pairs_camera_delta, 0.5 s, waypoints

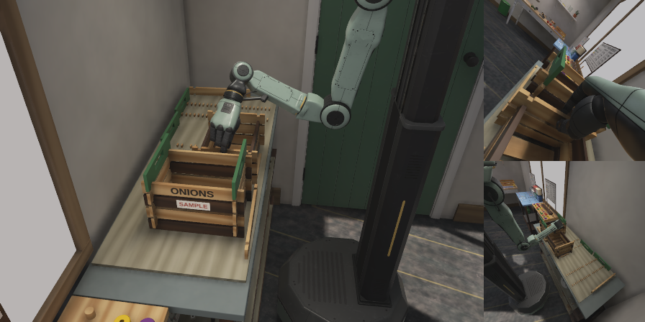R -57 -36 1390, -15 88 44, -30 39 -87, 0, tips 19 43 149, 21 71 150, 8 53 79, -13 45 71. Base. Camera 948, -1 -81 -58

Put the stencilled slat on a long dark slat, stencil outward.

grip=+6 thumb thumb_x=+1 thumb_y=-4 thumb_z=+0 index index_x=-1 index_y=+4 index_z=+0 middle middle_x=+0 middle_y=+0 middle_z=+2 ring ring_x=+0 ring_y=+2 ring_z=+5 | base forward=+0 left=+0 turn_left=+0.0
